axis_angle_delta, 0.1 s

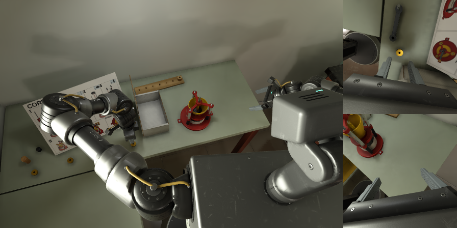R 586 -260 136, 31 54 -79, 87 -50 0, 108. L 435 380 101, -1 0 -100, 98 20 -1, 44. Base. Camera -38 243 1128, 49 -6 -87, -7 -100 2

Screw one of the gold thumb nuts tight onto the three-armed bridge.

right position: 0.0 0.0 0.0
left position: 0.0 -0.1 -4.4; rotation: -0.05 -0.90 -0.43 0.5
base: 0.0 0.0 0.0
